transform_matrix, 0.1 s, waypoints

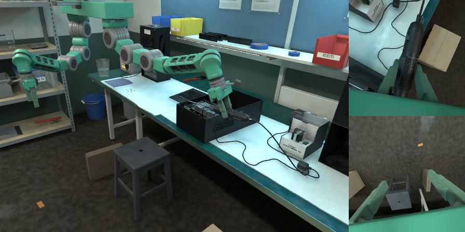R 470 77 899, 0 0 -100, 0 -100 0, 104. L -43 1015 983, -12 39 -91, 99 14 -7, 36. Base. Camera 799 1557 1454, -62 -65 -44, -72 69 1
right matrix: 1.000 0.000 0.000 0.470 0.000 -1.000 0.000 0.077 0.000 0.000 -1.000 0.899; gripper: 0.104
left matrix: -0.097 0.988 -0.123 -0.043 0.910 0.138 0.391 1.015 0.403 -0.074 -0.912 0.983; gripper: 0.036
base: 0.000 0.000 0.000

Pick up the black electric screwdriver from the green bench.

left matrix: -0.164 0.959 -0.233 -0.029 0.867 0.253 0.430 1.018 0.471 -0.132 -0.872 1.008; gripper: 0.001
